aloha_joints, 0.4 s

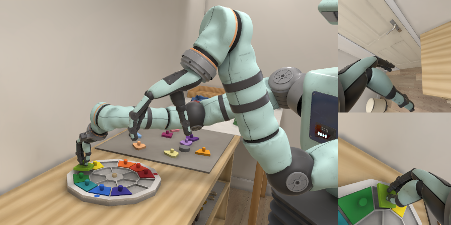R joints 56 43 -21 52 45 -98 101, 637 -481 55, 0 0 -100, 40 -92 0, 4, tips 13 30 104, 21 44 105, 5 49 105. L joints 78 -10 11 89 53 -162 80, 575 52 327, 0 0 -100, -100 0 0, 81, tips 13 10 103, 18 -89 104, 3 -89 105. Torso joints 235. Base. Camera 773 586 504, -36 -90 -24, -93 35 8
[1.369, -0.183, 0.188, 1.553, 0.923, -2.823, 1.404, 1.00, 0.013, 0.010, 0.103, 0.018, -0.089, 0.104, 0.003, -0.089, 0.105, 0.969, 0.743, -0.372, 0.908, 0.786, -1.711, 1.763, 0.05, 0.013, 0.030, 0.104, 0.021, 0.044, 0.105, 0.005, 0.049, 0.105, 0.235, 0.000, 0.000, 0.000]

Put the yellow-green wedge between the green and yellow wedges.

[1.368, -0.182, 0.188, 1.553, 0.923, -2.822, 1.404, 1.00, 0.013, 0.010, 0.103, 0.018, -0.089, 0.104, 0.003, -0.089, 0.105, 0.949, 0.744, -0.394, 0.917, 0.768, -1.646, 1.707, 0.00, 0.014, 0.043, 0.100, 0.019, 0.040, 0.103, 0.005, 0.042, 0.102, 0.235, 0.000, 0.000, 0.000]
